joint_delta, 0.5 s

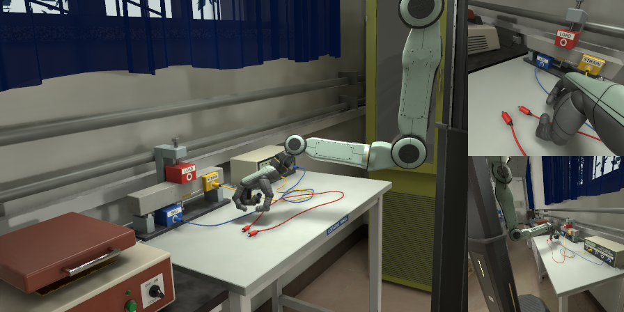R joints 29 -3 101 22 -59 7, 563 -142 890, 23 37 -90, 85 -53 0, 13, tips 22 33 128, 23 80 131, 8 52 90, -13 48 79. Torso joints 772. Base. Camera 822 1206 1387, -15 -96 -22, -98 17 -6

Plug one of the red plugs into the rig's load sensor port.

R504506493516487472500t500500500i500500499m500500499r500500500
